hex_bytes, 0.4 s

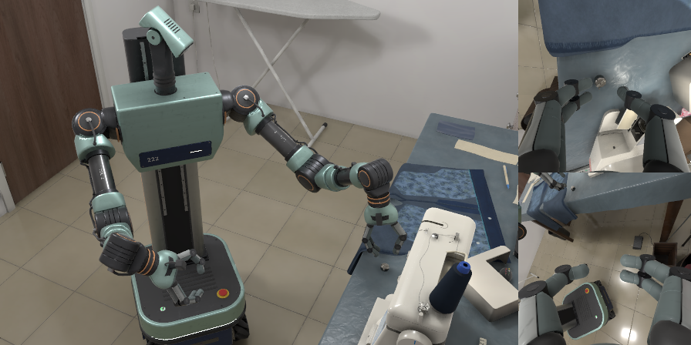R -144 1005 921, 72 66 22, -11 42 -90, 40, tips 0 -29 130, 12 28 131, -12 28 131. L 351 1069 1103, 20 95 -22, 93 -26 -27, 35, tips 0 27 146, 12 -25 147, -12 -26 147. Camera 1131, 0 59 81, 100 0 0

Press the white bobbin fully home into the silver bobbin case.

800800800800800800AEF8008008008008008008008008009137A56B270276D7FBB9B8007F4803800800800800800800
